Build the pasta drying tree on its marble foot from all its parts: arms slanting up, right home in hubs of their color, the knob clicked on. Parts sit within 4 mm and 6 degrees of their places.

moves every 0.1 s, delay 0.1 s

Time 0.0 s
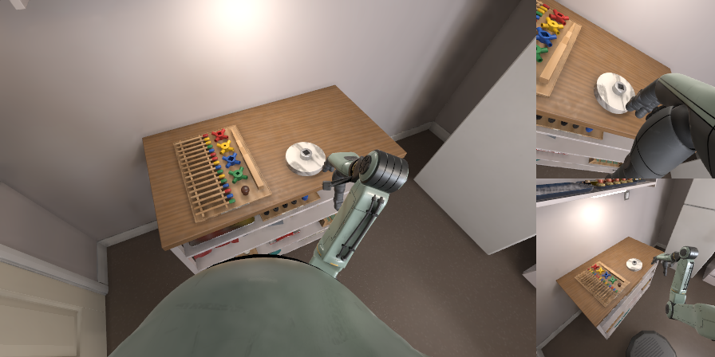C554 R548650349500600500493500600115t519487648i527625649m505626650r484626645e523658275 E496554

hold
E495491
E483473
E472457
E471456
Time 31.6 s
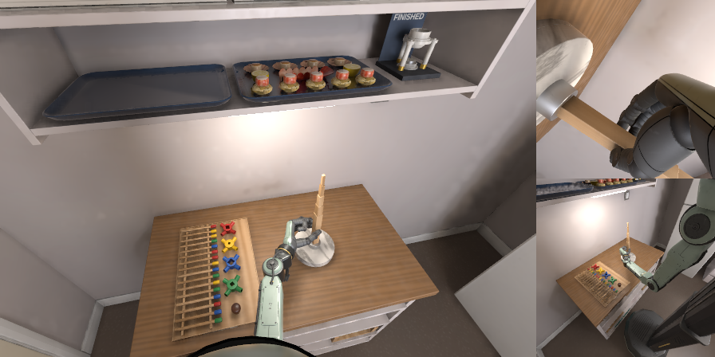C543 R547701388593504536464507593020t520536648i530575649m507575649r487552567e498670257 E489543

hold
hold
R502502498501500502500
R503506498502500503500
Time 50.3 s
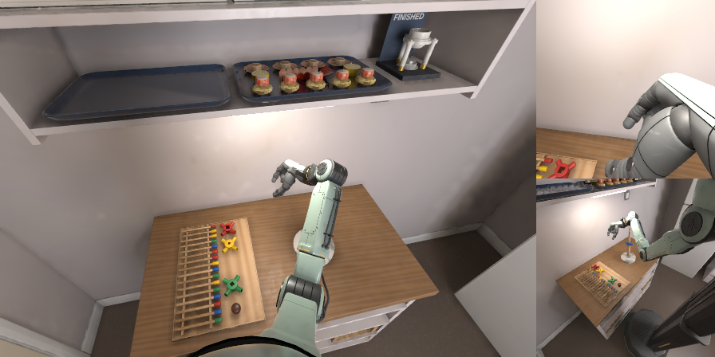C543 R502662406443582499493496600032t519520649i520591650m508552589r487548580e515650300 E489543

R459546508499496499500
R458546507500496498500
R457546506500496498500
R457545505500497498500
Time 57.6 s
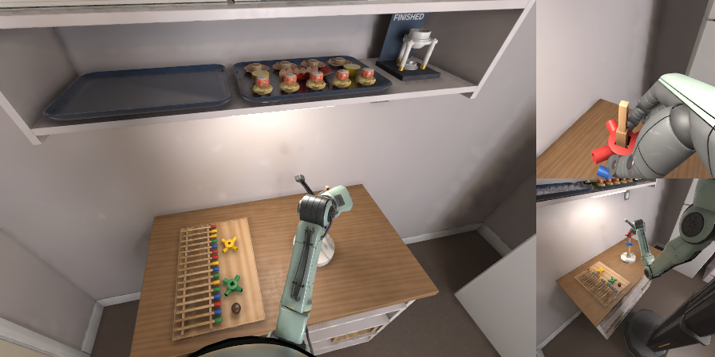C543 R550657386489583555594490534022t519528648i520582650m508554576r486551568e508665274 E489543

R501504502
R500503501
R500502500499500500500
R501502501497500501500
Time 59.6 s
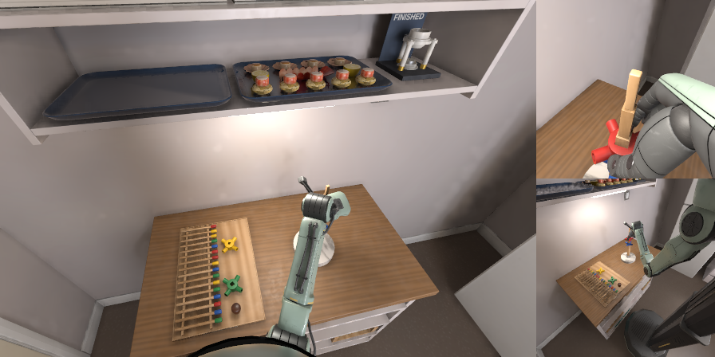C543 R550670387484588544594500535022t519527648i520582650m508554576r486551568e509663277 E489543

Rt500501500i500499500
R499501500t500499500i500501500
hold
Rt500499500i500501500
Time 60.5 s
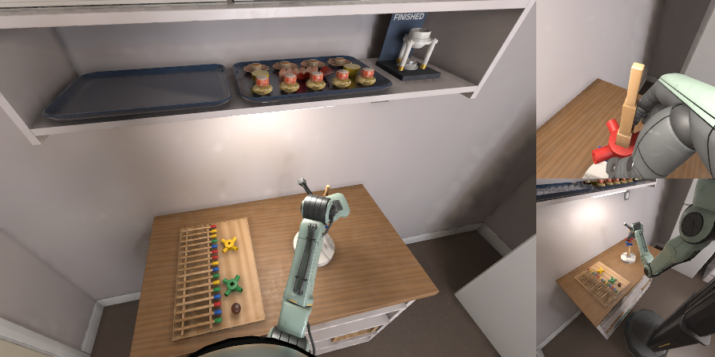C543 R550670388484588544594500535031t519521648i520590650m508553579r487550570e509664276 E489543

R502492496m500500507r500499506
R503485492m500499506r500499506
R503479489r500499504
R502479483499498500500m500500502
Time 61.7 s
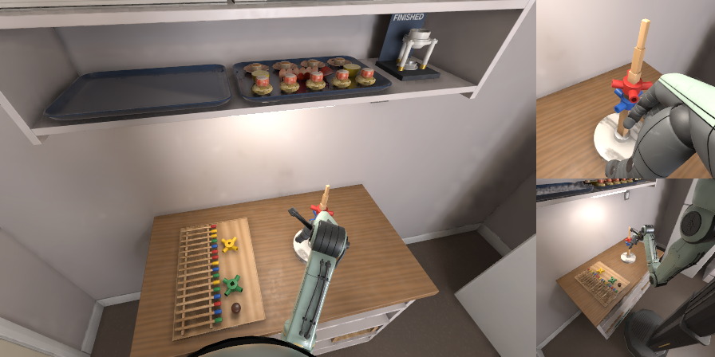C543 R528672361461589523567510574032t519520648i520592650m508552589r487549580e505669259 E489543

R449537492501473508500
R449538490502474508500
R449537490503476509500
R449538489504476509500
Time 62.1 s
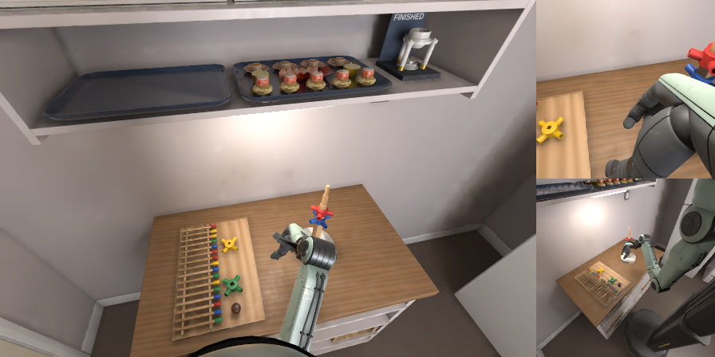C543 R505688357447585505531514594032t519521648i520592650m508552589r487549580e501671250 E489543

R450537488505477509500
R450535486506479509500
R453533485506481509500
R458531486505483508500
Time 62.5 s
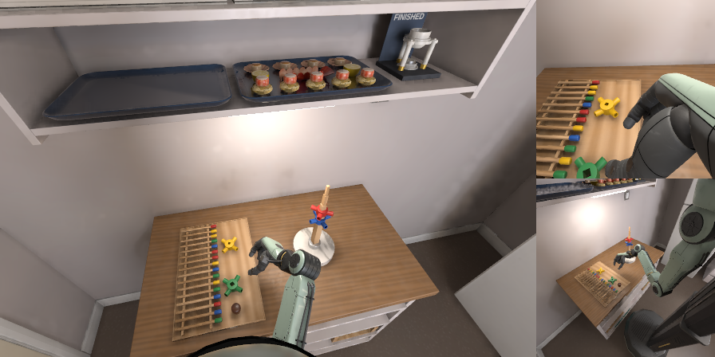C543 R480705350437577488491508599032t519520648i520592650m508552589r487549580e498671244 E489543

R467529489505487506500
R477529492503491505500
R488528495501496503500
R496522498501499501500
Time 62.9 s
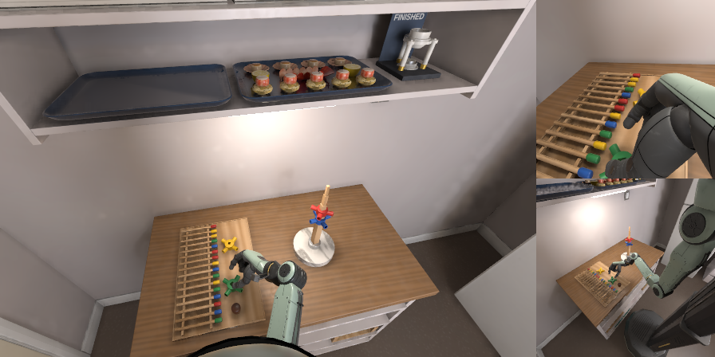C543 R467717345433572481473501596032t519520648i520592650m508552589r487549580e498671245 E489543

R499512499
hold
hold
R500507500
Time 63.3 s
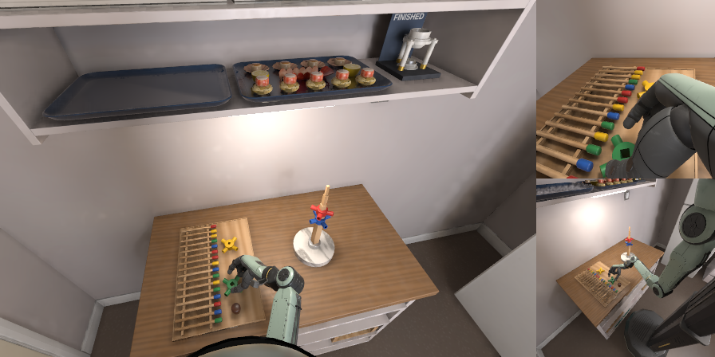C543 R466722345433572481472500596032t519520648i520592650m508552589r487549580e498671245 E489543

R500513500
R500515500
R500514500t500501500i500498500
R500511499t500505500i500495500
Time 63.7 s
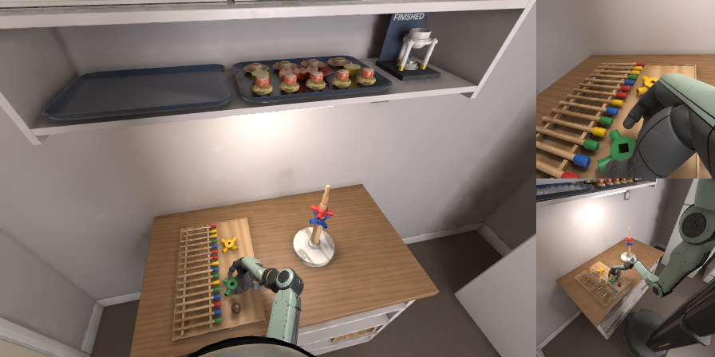C543 R466727345433572481472500596032t519521648i520592650m508552589r487549580e498671246 E489543

R500508499i500495500
R500504500t500504500i500495500
R500502500t500503500i500494500
Rt500503500
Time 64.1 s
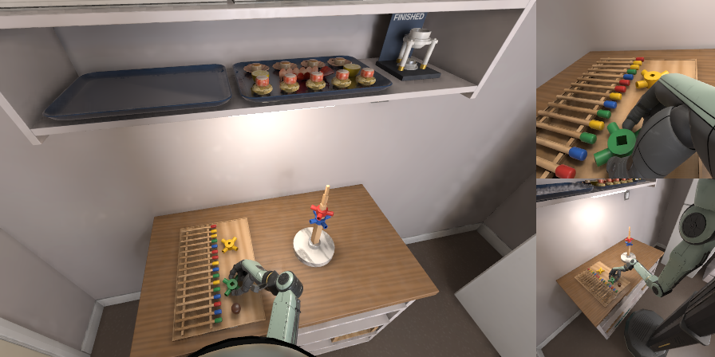C543 R466730345433572481472500596025t519525648i520586650m508552589r487549580e498671246 E489543

Rt500503500i500494500
Rt500501500i500497499
Rt501505499i501494498m500500498r500500498
R500499500t500509498i501491497m500500496r500500496
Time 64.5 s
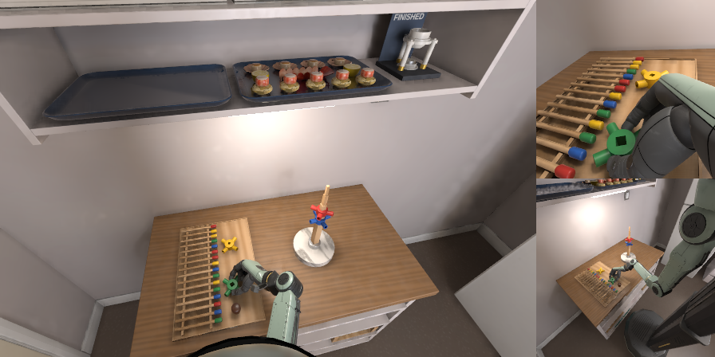C543 R466730345433572481473500596023t520526649i520583650m508552589r487549580e498671246 E489543

R500494500t500510498i501491498
R500487500t500510498m500500496r500500496
R501481501m500500496r500500497
R503476503m500500496r500500497
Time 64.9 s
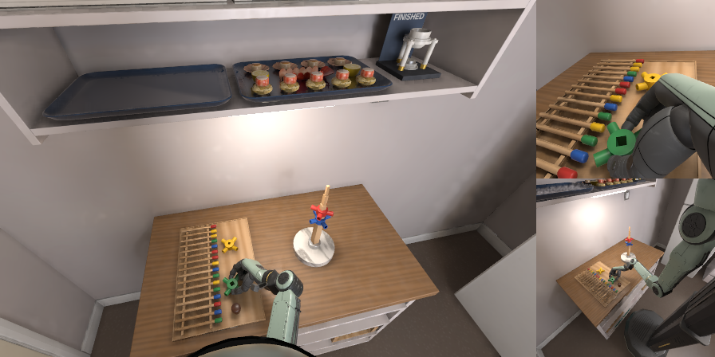C543 R466726345433572481473500596021t519527648i520582650m508553584r487549575e498671245 E489543

R508470508t501509499m500500496r500501497
R514464514
R521459520499499501500i501491498m500500496r500501497
R527455523
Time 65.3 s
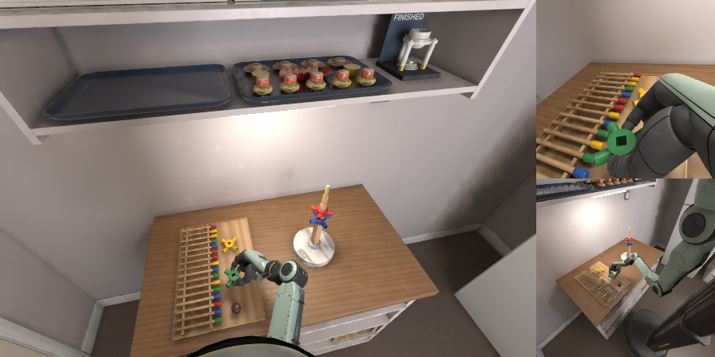C543 R470714348433572482473499596021t519527648i520582650m508553580r487550571e499671248 E489543

R529452523m500501497r500501497
R529451521
R528450519500499501500
R528449519
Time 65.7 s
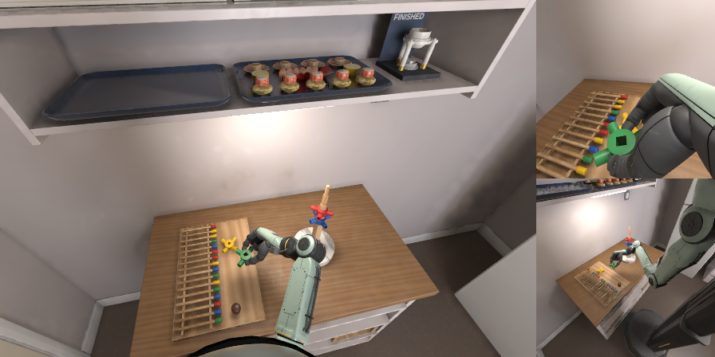C543 R484690359433571481472500596022t519527649i520582650m508554576r486551568e506668264 E489543

R529449520501501499500
R530450520501502498500
R532452520501503498500
R533453521501503498500
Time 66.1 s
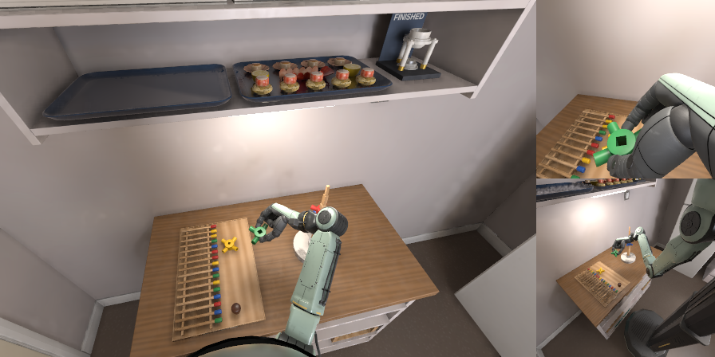C543 R497668368433573483474499597022t519527649i520582650m508554576r486551568e515662279 E489543

R534454522502504498500
R535456521502505498500
R538458520501506498500
R541459518501507499500
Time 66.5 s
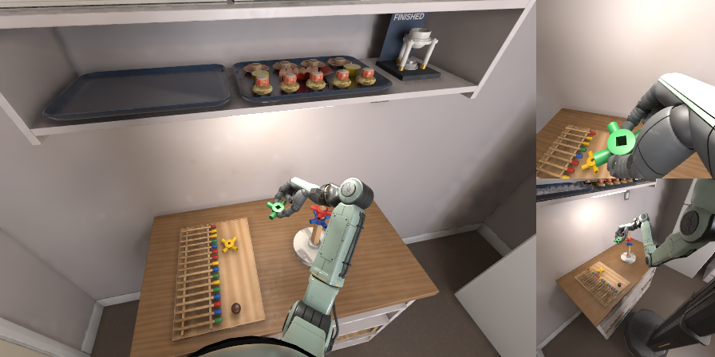C543 R513648378435575489481497598022t519527649i520582650m508554576r486551568e526652292 E489543

R544462517500507500500
R546467515500508501500
R545473512499508501500
R543480509499508502500
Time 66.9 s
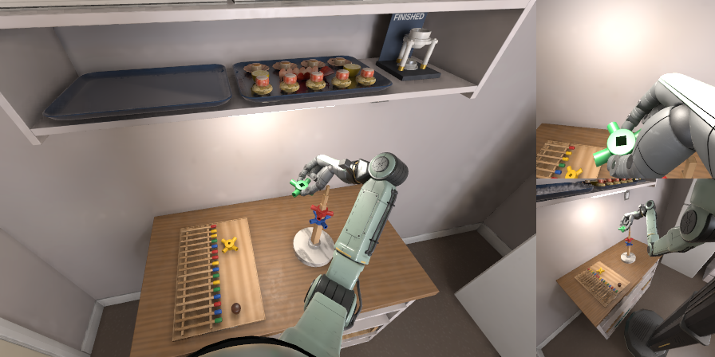C543 R533632385434575497492497600022t519527649i520582650m508554576r486551568e539641300 E489543

R538488506499507502500
R532496504498506502500
R522506502499505501500
R512514501500503500500
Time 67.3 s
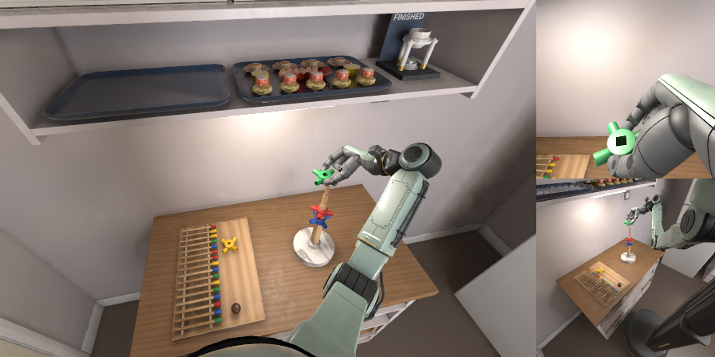C543 R549628388431572501502500600022t519527649i520582650m508554576r486551568e546635300 E489543

R505511500500502500500
hold
R499500500
hold
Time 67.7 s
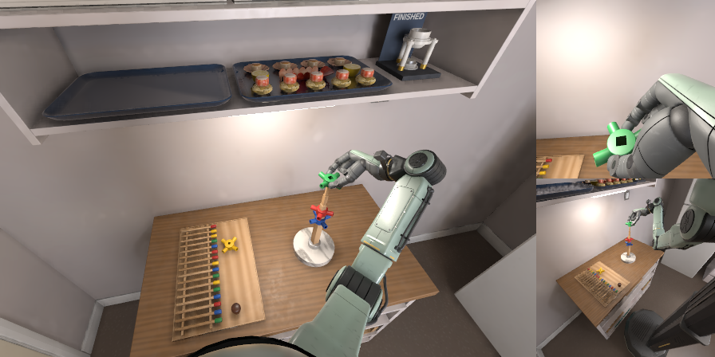C543 R551631388431572503504500600022t519527649i520582650m508554576r486551568e546637299 E489543

hold
hold
R499506501499497500500
R498513502498496500500
R499519501
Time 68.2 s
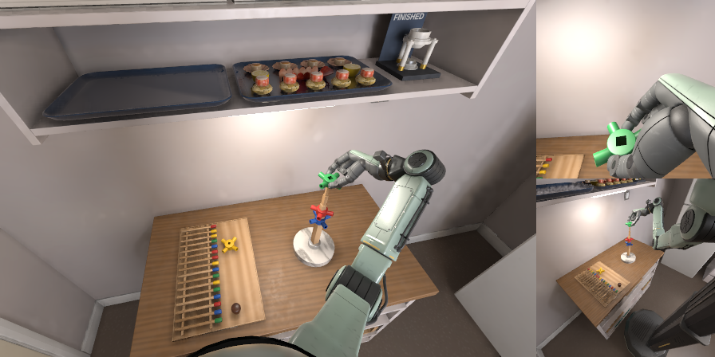C543 R551632388431572501502501600022t519527649i520582650m508554576r486551568e546636299 E489543

R501523500500499500500
R504523498503499506500
R506518497506500512500
R505512497504501509500
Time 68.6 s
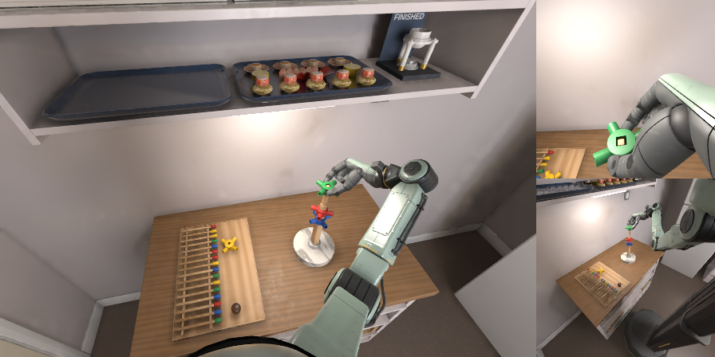C543 R552643388426567500499499600022t519527649i520582650m508554576r486551568e546639296 E489543

R503507498
R500503500
R498502501500500500500
R498502500
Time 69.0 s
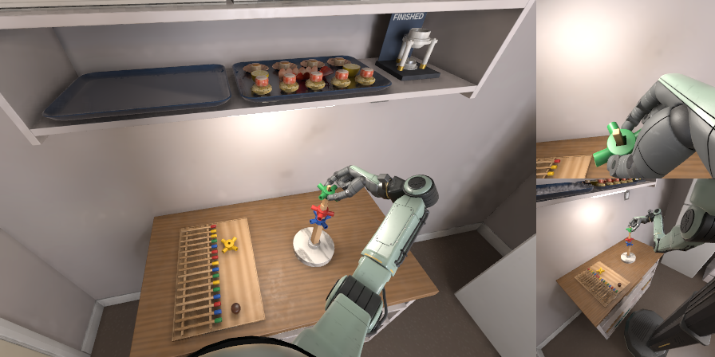C543 R552645388423563503500497600022t519527649i520582650m508554576r486551568e545640295 E489543

R499502500500500499500
R499502501499500497500
R497502501498500496500
R497500501499500497500
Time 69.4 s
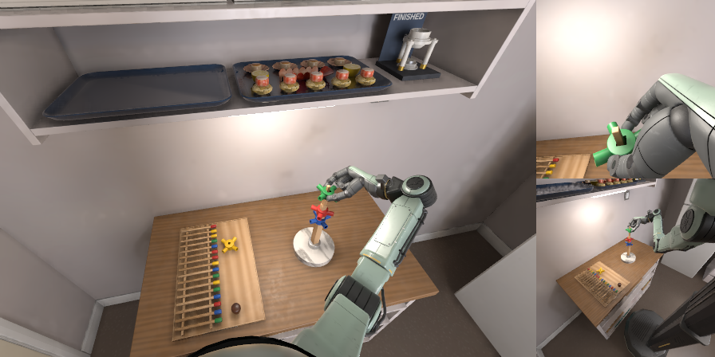C543 R552647388424565502500498600022t519527649i520582650m508554576r486551568e544640295 E489543

R499500500
Rt501510498i501492499r500501499
hold
R500500500499500499500
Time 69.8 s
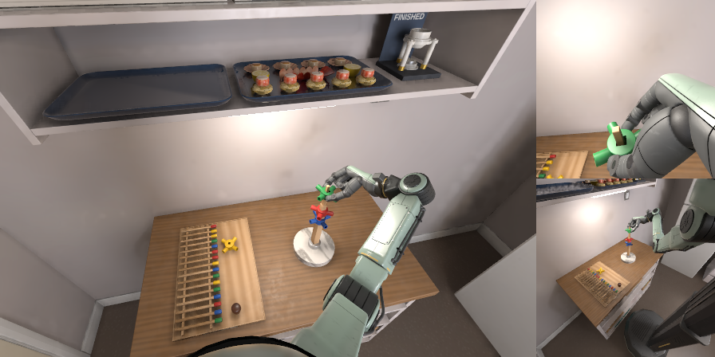C543 R552647388426567501500498600022t519527649i520582650m508554576r486551568e545640295 E489543

R498502501498500496500
R497505502497500493500
R497510501497500494500
R498514500
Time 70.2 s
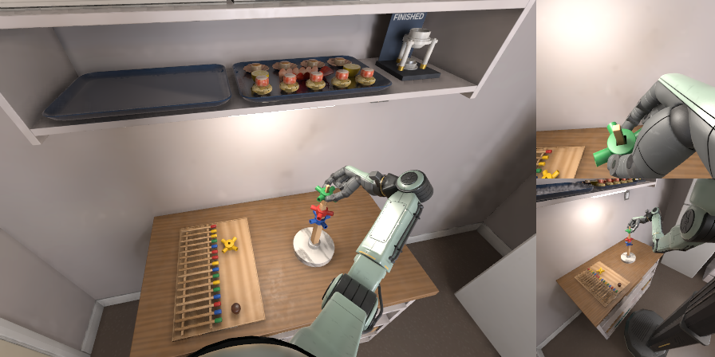C543 R551649388430572499500501600021t520528648i520583650m508554576r486552567e543641296 E489543

R500517500
R501517500
R500513499
R499508499t501508498
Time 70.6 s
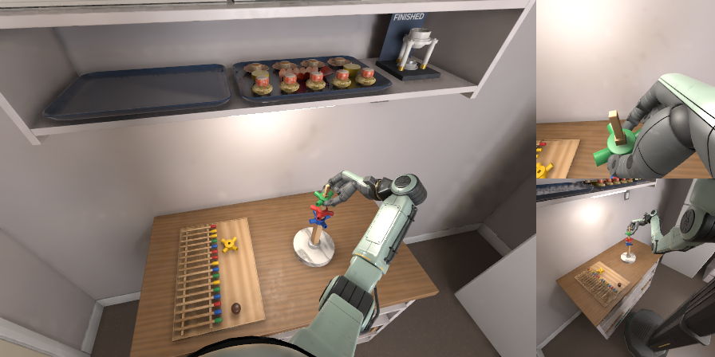C543 R551656388431572498500502600021t520528648i520583650m508554576r486552567e542642295 E489543

R499504500t500503499i500496499
Rt500499500i500501500
hold
Ri500501500
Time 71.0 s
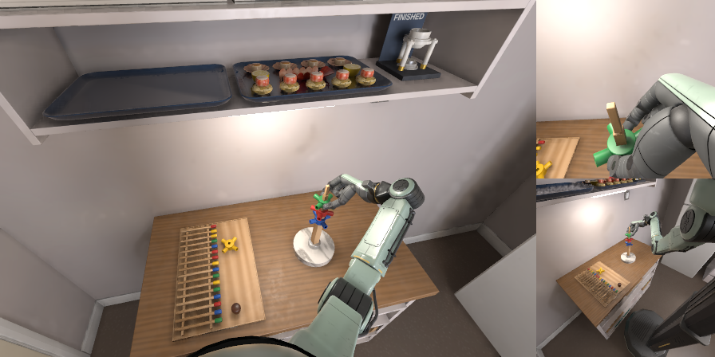C543 R551658388431572499500502600023t519526648i520584650m508554576r486552567e542643295 E489543

Rt500499500i500501500
R500500500t500498500i500502500
Rt500494500i499507500m500499503r500499502
Rt500494500i500507500m500499507r500497507
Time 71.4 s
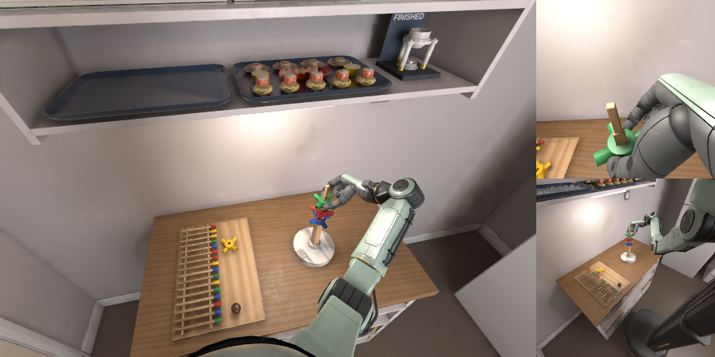C543 R551658388431572499500502600026t519525648i520586650m508554576r486552567e542643295 E489543

R500500500t500496500m500498509r500497509
R501499500t500499500i500501500m500500507r500498508
R505495500m500500506r500500505
R510490500r500500503
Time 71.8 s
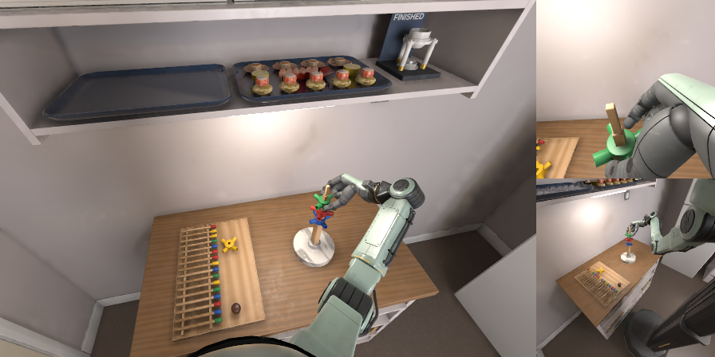C543 R552657388431572499500502600033t519520648i519592650m508552587r487548577e542642295 E489543

R514484500r500500502
R515480500m500501501
R511469500501498499500r500500501
R502459501502496497500
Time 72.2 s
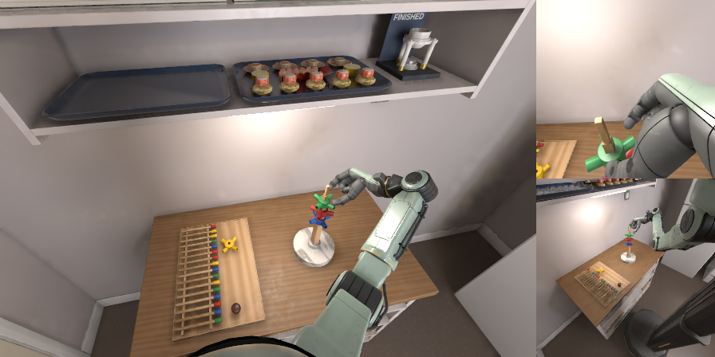C543 R557647388431573498499501600033t519520648i519592650m508553589r487548579e547636298 E489543

R483456503502495495500
R463463506502493494500
R449483510502493495500
R444503514501494497500
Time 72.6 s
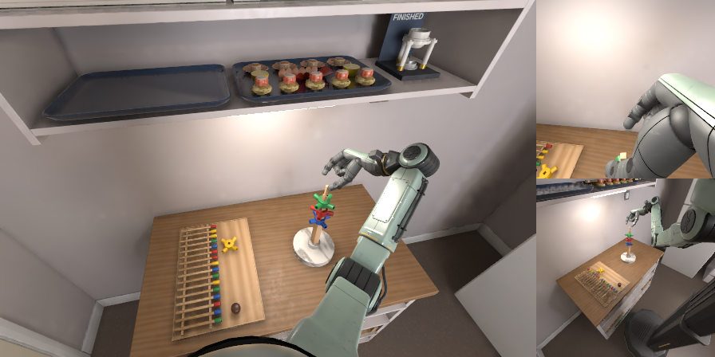C543 R547633391437578496491499600033t519520648i519592650m508553589r487548580e546633303 E489543

R444519515501495499500
R447527513501496499500
R449533508501497500500
R451536504501497500500
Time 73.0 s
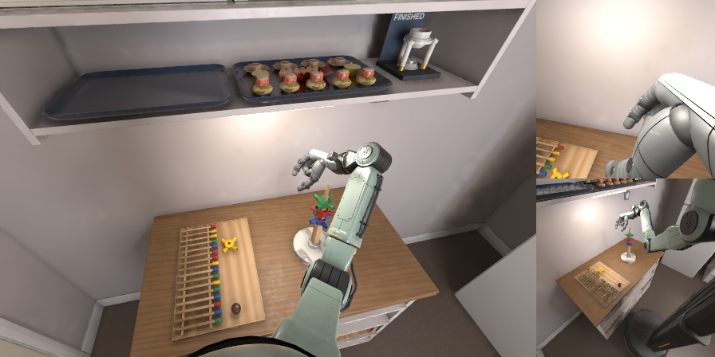C543 R520644396440580492484498599033t519520648i519592650m508553589r487548580e529642304 E489543

R452539500500498500500
R455541498499499501500
R457543497500499502500
R459545496500499502500
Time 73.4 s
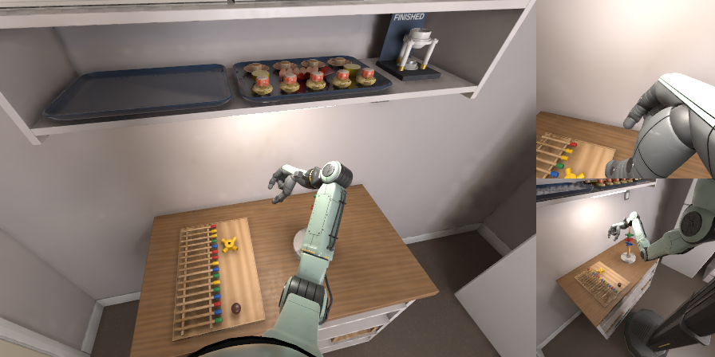C543 R500662396439579490481498598033t519520648i519592650m508553589r487548580e517651297 E489543

R460546495499499502500
R461547495499499503500
R462547495500499503500
R463547495500500503500
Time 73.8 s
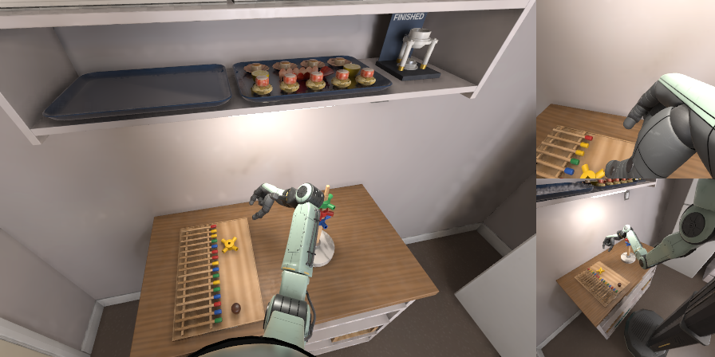C543 R482683394437576487478499598033t519520648i519592650m508553589r487548580e509657290 E489543

R463547494499500503500
R463547493499500503500
R466544493499501503500
R471541493499501502500
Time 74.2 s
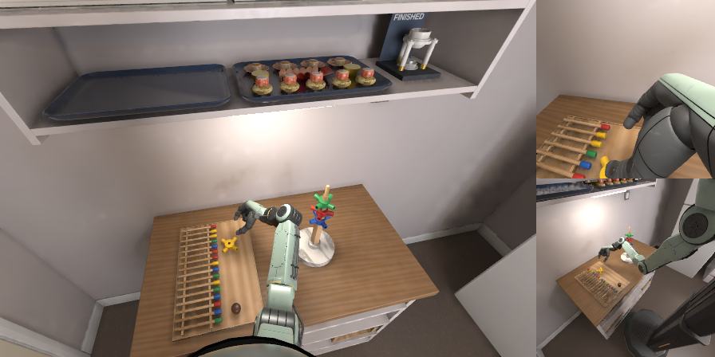C543 R467701391434573485478500598033t519520648i519592650m508553589r487548580e504660286 E489543

R479537494500501501500
R486532496500501501500
R492527498
R497522499
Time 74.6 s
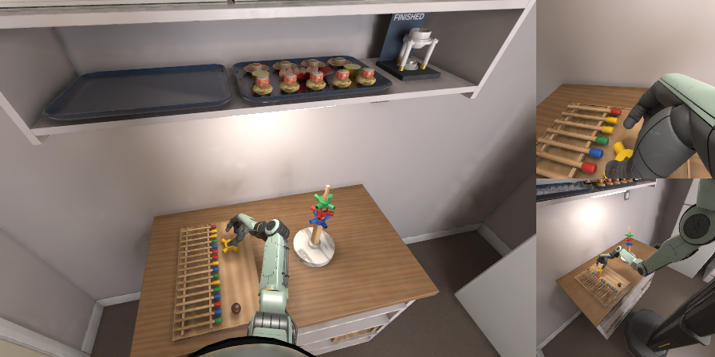C543 R458719389432572485479500598033t519520648i519592650m508553589r487548580e500660285 E489543

R500512500
hold
hold
hold
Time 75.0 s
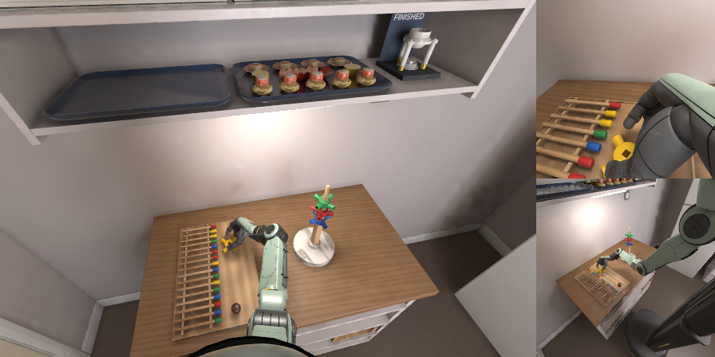C543 R458722389432572485479500598033t519520648i519592650m508553589r487548580e500660286 E489543

R501508500
R502515501500501500500
R501516500
R500514500t500501501i500497500
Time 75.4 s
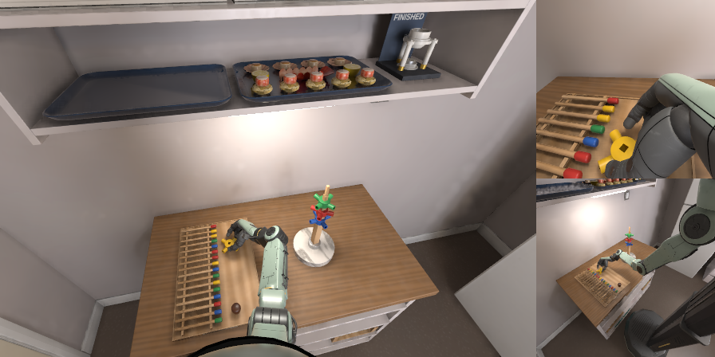C543 R458727389432572486480500598033t519520648i519592650m508553589r487548580e501659287 E489543

R500510500t500505501i500494500
R500507500t500505500i500494500
R500504500t500506500i500494500
R500502500t500505500i501494500
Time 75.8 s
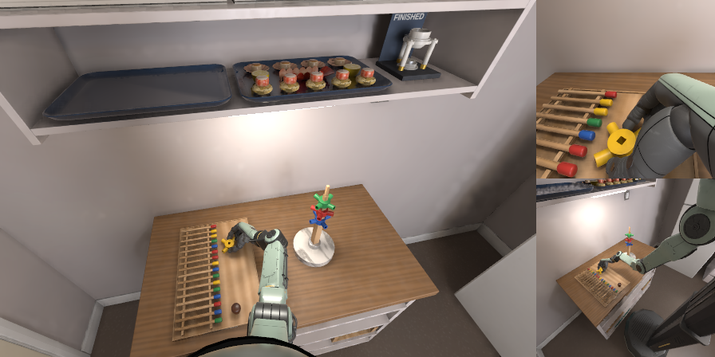C543 R458730389432572486480500598026t519524649i519586650m508553589r487548580e501658289 E489543

Rt500504500i501494500
Rt500501499i500497499
Rt500505499i500494499m500500499r500500499
Rt501510498i501491498m500500496r500500496
R500499500t501511498i502490498
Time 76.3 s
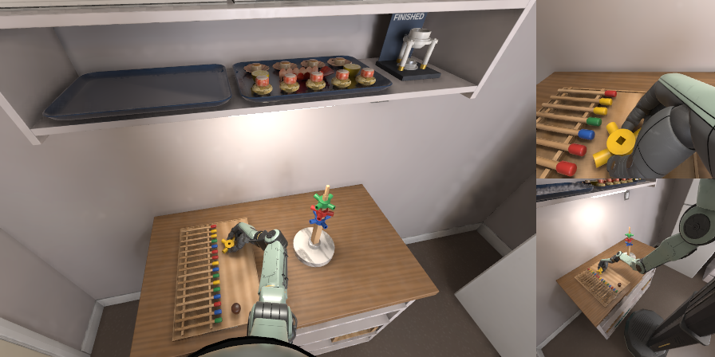C543 R458730389432572486480500598022t519527649i520582650m508553588r487548578e501658289 E489543

R500494500t501512498i502489498m500500496r500500496
R500487500m500500496r500500497
R501481500m500500496r500500497
R503476501m500500496r500501497
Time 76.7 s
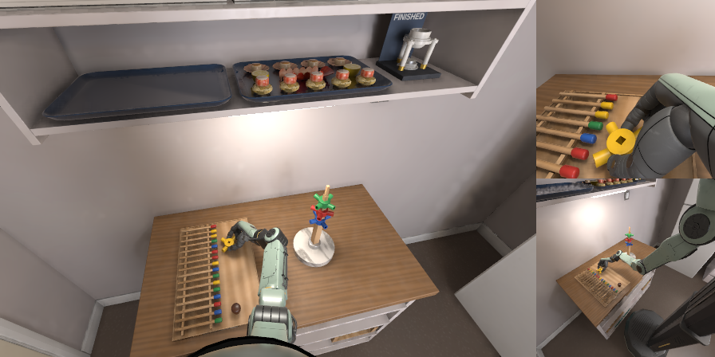C543 R459725389432572486480500598021t520527649i521582650m508553582r487548573e501660287 E489543

R510469504499502501500
R519464507499504501500m500500496r500501497
R528459509499506500500
R534455510499507500500m500501497r500501497
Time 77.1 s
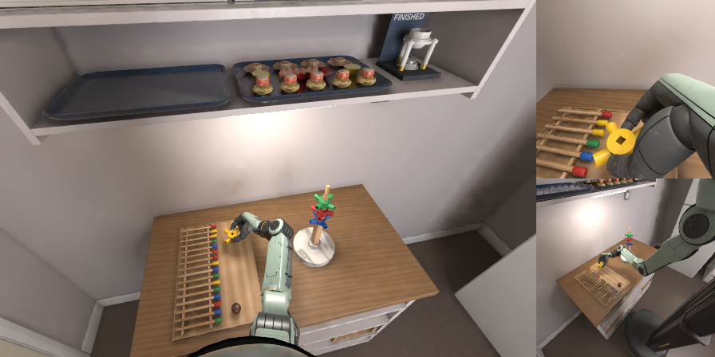C543 R467710392431572490486501599021t520527649i521582650m508553578r487550570e503661283 E489543

R536453509499508499500
R537452508499509499500
R536452507499509499500r500501499
R536451507499509498500
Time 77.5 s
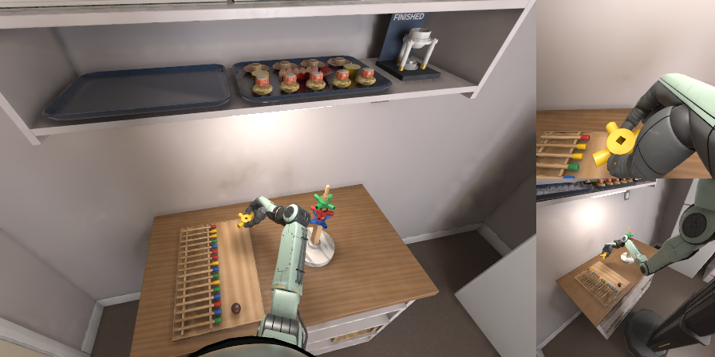C543 R481691395431573497498502600022t520527649i521582650m508554576r487551568e506661283 E489543

R536451506499510498500
R536451504500511498500
R535451503501511498500
R535450502501512498500
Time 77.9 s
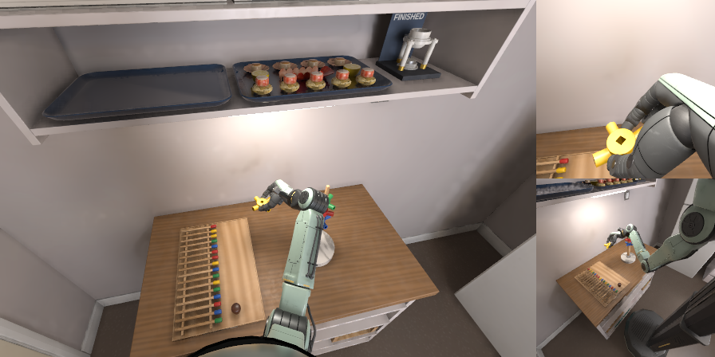C543 R499667398435575510517502598022t520527649i521582650m508554576r486551567e511659286 E489543

R536450500501513498500
R537452499501513498500
R539454497502513499500
R541456495502514499500
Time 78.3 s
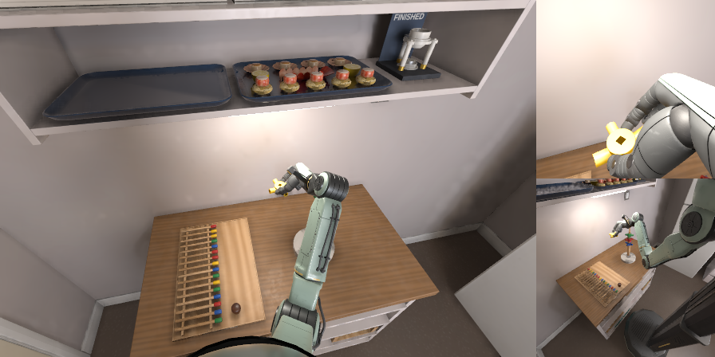C543 R516645398440576525537499593022t520527649i521582650m508554576r486551567e517656290 E489543

R544460491502516500500
R545465488501517502500
R543473486501516502500
R541481484501515502500
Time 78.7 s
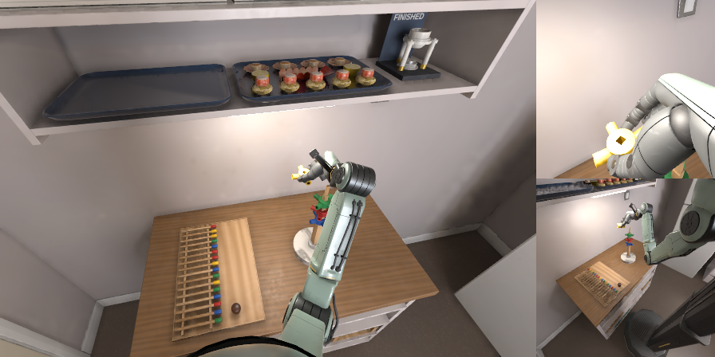C543 R536630393447574541560498580022t520527649i521582650m508554576r486551567e524653291 E489543

R536491484500513503500
R529499487500511503500
R520509491500507502500
R511514495500504501500
